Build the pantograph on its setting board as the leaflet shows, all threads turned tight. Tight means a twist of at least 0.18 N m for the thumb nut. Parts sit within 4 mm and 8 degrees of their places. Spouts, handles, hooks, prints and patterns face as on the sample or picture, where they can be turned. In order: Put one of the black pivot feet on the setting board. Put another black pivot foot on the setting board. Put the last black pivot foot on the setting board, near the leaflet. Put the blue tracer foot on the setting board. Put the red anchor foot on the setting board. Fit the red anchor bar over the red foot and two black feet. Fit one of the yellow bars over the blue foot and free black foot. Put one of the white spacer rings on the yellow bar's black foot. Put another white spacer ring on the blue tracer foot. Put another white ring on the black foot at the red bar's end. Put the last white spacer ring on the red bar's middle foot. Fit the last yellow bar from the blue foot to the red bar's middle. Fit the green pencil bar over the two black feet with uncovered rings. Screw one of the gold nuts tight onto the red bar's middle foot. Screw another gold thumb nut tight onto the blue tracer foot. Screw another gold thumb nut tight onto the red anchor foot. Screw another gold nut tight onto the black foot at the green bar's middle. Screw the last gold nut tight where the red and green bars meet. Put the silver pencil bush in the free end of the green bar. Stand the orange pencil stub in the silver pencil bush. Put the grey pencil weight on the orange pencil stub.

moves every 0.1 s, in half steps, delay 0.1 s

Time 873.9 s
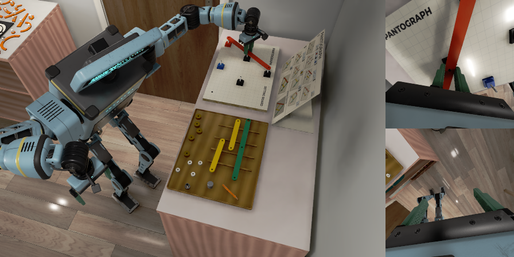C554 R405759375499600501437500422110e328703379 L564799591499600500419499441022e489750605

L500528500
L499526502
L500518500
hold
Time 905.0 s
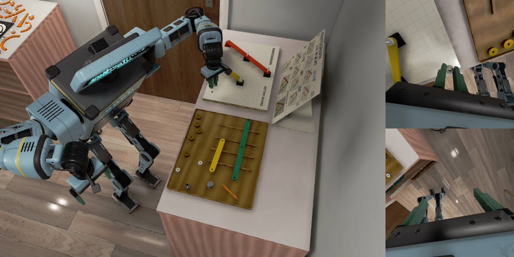C554 R405759375500600501437500422110e328703379 L515792528499600500420500440017e496749598

L528500606e423502560
L528500606e427508550
L526502605e430508543
L526504607
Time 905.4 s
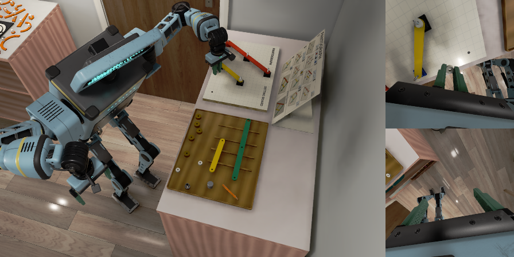C554 R405759375500600501437500422110e328703379 L521792551499600500420499440017e479749611

L526508605
L526510599
L519516577e466502513
L513520552e475506510
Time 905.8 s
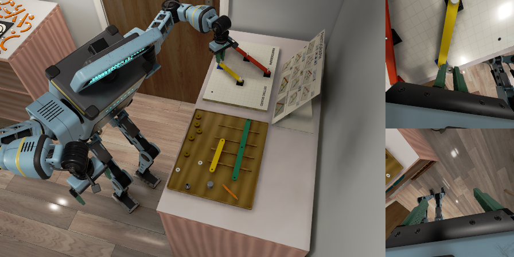C554 R405759375500600501437500422110e328703379 L526794572499600500420499440017e466749618

L508516526e490502503
L504508508e495502502
L500504500
hold
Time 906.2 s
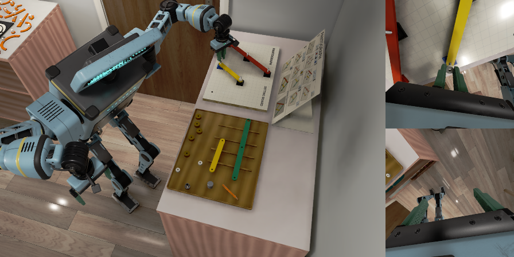C554 R405759375499600501437500422110e328703379 L527797577499600500420499440017e463750619

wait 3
L500502500
L500504500
L500508500
L500510500
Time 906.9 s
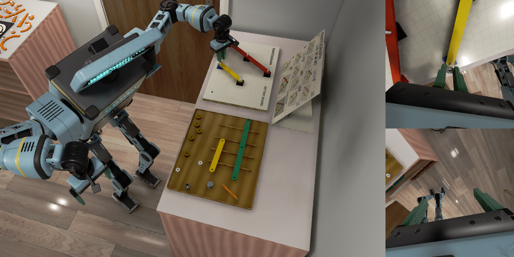C554 R405759375499600501437500422110e328703379 L527797577499600500420499440017e463750619

L500516500
L500520500
L500520500
L500518500
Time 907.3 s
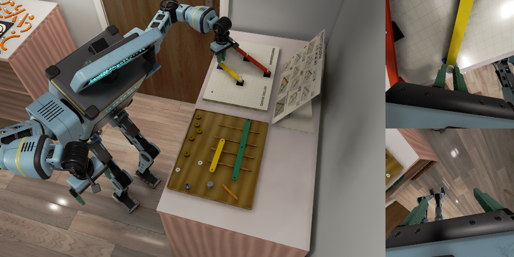C554 R405759375499600501437500422110e328703379 L527801577499600500420499440017e463750619

L500514500
L500508500
hold
hold
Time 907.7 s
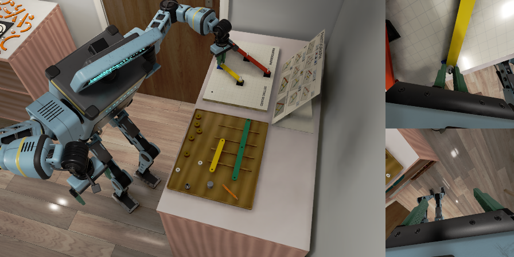C554 R405759375499600501437500422110e328703379 L527804577499600500420499440017e462750619

hold
L500500500500500500510
hold
hold
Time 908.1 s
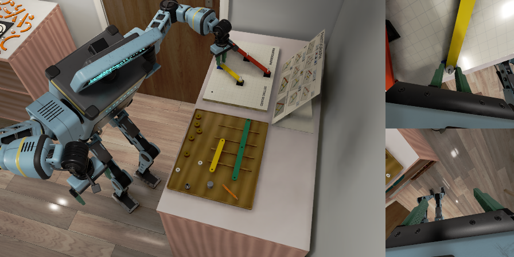C554 R405759375499600501437500422110e328703379 L527804577499600500420500440027e462750619

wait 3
L500472500
L498444495e508502496
L491440465e517504495
L484452431500498500500e537500486
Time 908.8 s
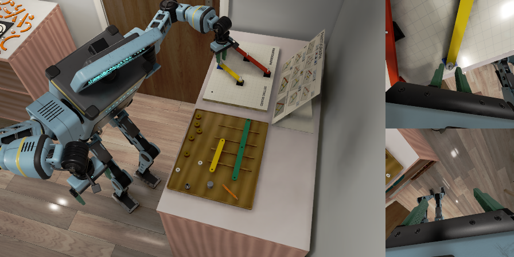C554 R405759375499600501437500422110e328703379 L527798577499600500420500440027e463750619

L480470406500494500500e550498480
L478486396499494502500
L478492395499494502500
L476498394
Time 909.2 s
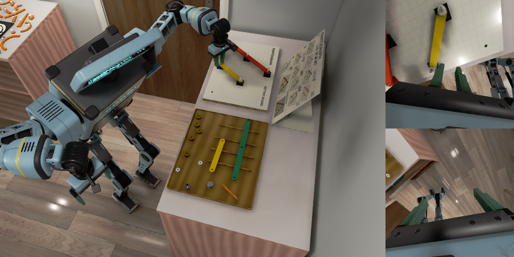C554 R405759375499600501437500422110e328703379 L523790559499600500422500438027e473749615

L477500392500496500500
L477500392500494500500
L476500394498494499500
L477500392498494499503
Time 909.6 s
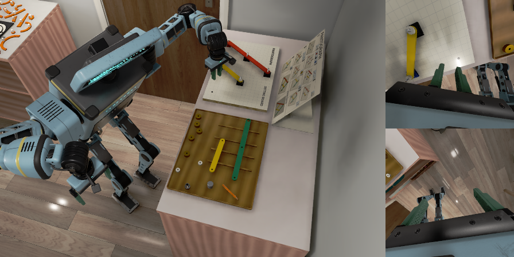C554 R405759375499600501437500422110e328703379 L518790535499600501424500435027e489749604

L477500392499494502500
L476500394499496502500e571496409
L478500395500496500500e562490403
L478500395498494499500
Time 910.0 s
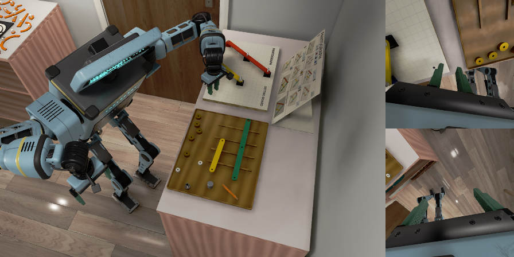C554 R405759375499600501437500422110e328703379 L513790511499600501427500432030e506749586

L477502392498494499500
L477500392500496500500
L476500394500496500500
L476500394498494499500e521492393
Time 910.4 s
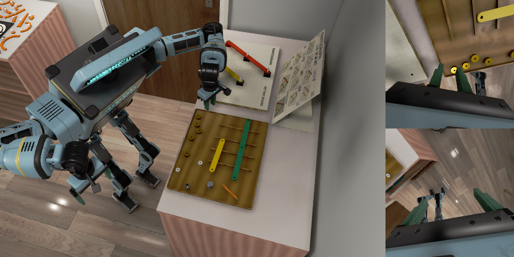C554 R405759375499600501437500422110e328703379 L508790488499600501430500429030e517749563

L478500395498494499500
L476500394500496500500
L476502396500496500500
L476506394498494499500
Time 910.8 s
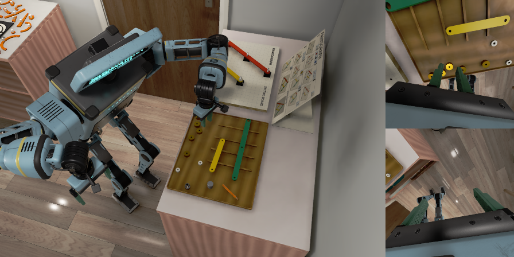C554 R405759375499600501437500422110e328703379 L503790465499600501432501426030e520747538

L478514395498494499500
L479526397500496500500
L482544409500496500500
L483560422498496499500
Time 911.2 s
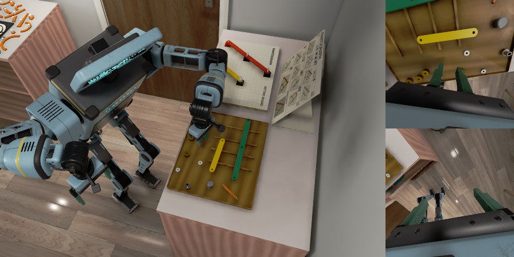C554 R405759375499600501437500422110e328703379 L499793442500600502435501424030e516748515

L490560452498496499500
L497550478
L501530496498498499500e499508497
L500514500
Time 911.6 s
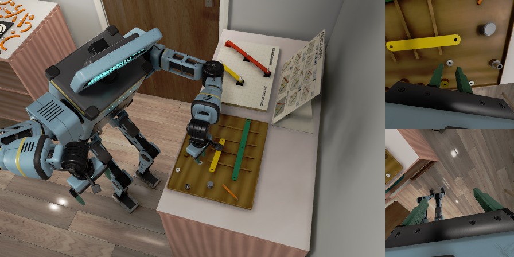C554 R405759375499600501437500422110e328703379 L496805430500600502437501422030e512754505

L500504500
hold
hold
hold
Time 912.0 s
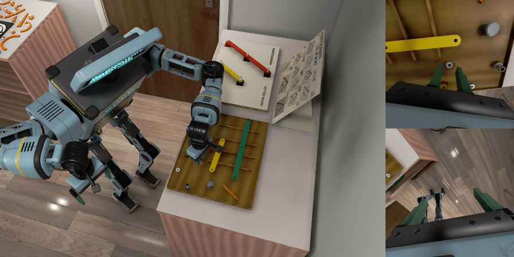C554 R405759375499600501437500422110e328703379 L496807430500600501438501422030e512754505

hold
L502520501
L502538501
L499534502
L500518500
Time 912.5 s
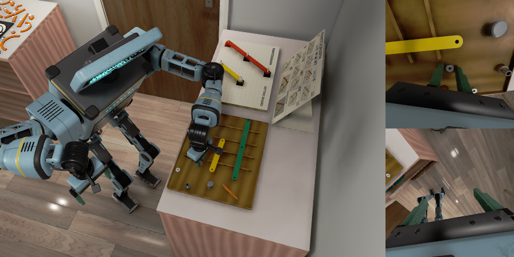C554 R405759375499600501437500422110e328703379 L496812430500600501438501422030e512756505

hold
L500502500
L500500500500500500484
hold
